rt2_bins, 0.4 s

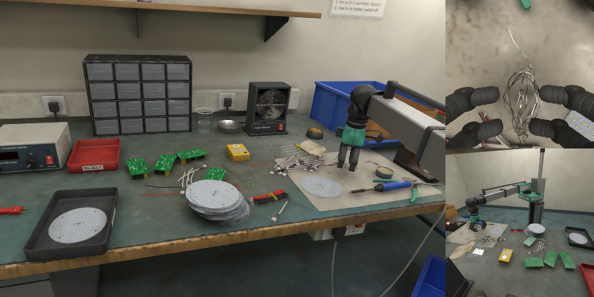R 890 460 32, 0 0 -100, -99 -14 0, 35, tips 18 -26 131, 18 26 131, -18 16 131, -18 -25 131. Camera -85 409 496, 79 43 -43, 50 -86 5

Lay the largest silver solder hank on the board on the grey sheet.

0 85 147 128 128 128 128 213 128 128 128 128 128 128 128 128 128 128 128 128
